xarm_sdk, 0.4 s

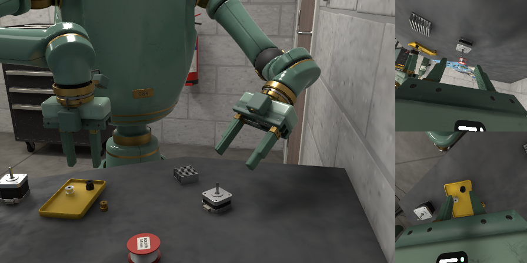R 444 -207 68, -5 3 -100, 50 87 0, 38. L 589 44 90, 20 -74 -64, 95 31 -7, 66. Camera 1116 -278 358, -85 39 -34, 42 91 0
right.set_servo_cartesian([444.4, -207.2, 67.8, -179.7, -3.4, 150.0])
right.set_gripper_position(296)
left.set_servo_cartesian([588.7, 43.8, 90.2, -174.1, 49.6, 112.7])
left.set_gripper_position(508)

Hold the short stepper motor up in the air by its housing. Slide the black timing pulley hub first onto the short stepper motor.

right.set_servo_cartesian([444.0, -206.7, 59.2, -179.6, -3.8, 147.6])
left.set_servo_cartesian([591.4, 29.9, 74.0, -178.9, 54.6, 104.5])
